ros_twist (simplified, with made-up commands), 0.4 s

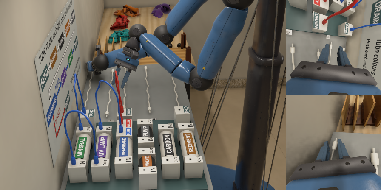R 670 -357 24, 32 -81 -49, -94 -34 -5, 29. L 510 89 151, 40 38 -83, 91 -9 39, 29. Base. Camera 423 1472 848, -1 -88 -48, -100 2 -3

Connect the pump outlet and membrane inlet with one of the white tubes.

right_twist: {linear: {x: 0.004, y: -0.007, z: -0.010}, angular: {x: 0.00, y: 0.00, z: 0.00}}
right_gripper: {position: 0.000}
left_twist: {linear: {x: 0.000, y: 0.000, z: 0.000}, angular: {x: 0.00, y: 0.00, z: 0.00}}
left_gripper: {position: 0.029}
cmd_vel: {linear: {x: 0.000, y: 0.000}, angular: {z: 0.000}}
